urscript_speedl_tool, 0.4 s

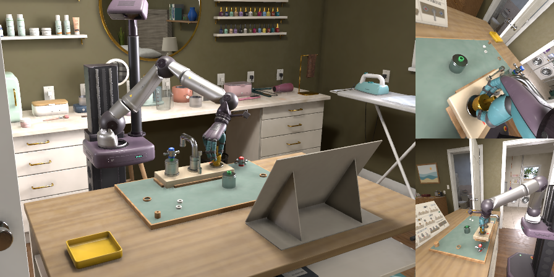R 39 584 1732, 1 100 1, -58 1 -81, 29, tips 15 24 124, 24 68 125, 6 68 125, -10 41 58, -22 41 52. Base. Camera 674, 0 28 96, 100 -1 0

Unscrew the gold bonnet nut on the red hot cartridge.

speedl(in_tool([-0.001, 0.000, -0.001, 0.00, 0.00, -1.97]), a=5)
rq_move(218)
set_thumb([0.000, 0.000, 0.000])
set_index([0.000, 0.000, 0.000])
set_middle([0.000, 0.000, 0.000])
set_ring([-0.002, 0.006, -0.005])
set_little([-0.001, 0.002, -0.005])
set_base([0.000, 0.000, 0.000])
